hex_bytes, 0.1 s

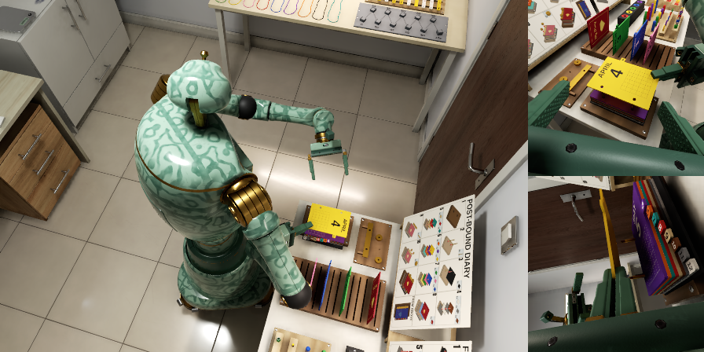R 143 1421 636, 90 5 44, -2 100 -7, 3. L 221 1321 795, 13 45 -88, -98 18 -5, 110. Base. Camera 1521, -1 86 51, 100 2 0

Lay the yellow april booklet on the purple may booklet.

80080E804800800800FFF800800800800800800000800800800
